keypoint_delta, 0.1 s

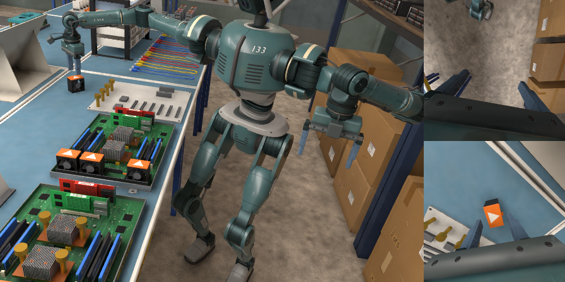R -529 590 1503, 0 100 0, -71 0 71, 54. L 345 461 773, 0 100 0, 94 0 -34, 110. Base. Camera 679, 6 50 86, 99 -12 0

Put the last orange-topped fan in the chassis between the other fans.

R500506500499501500499500500 L500500500 B500500500
